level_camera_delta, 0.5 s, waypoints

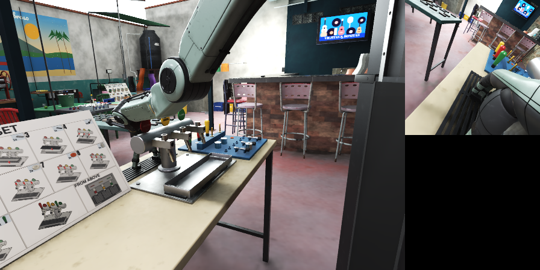R -247 342 935, -9 99 7, 48 -2 87, 115, tips 19 -16 146, 27 119 149, 5 121 149, -16 113 146. Base. Camera 1149, -1 25 97, 100 4 0

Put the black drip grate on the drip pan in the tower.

R500464501502500500487t501532506i499476502m500491501r500500500 B500500500
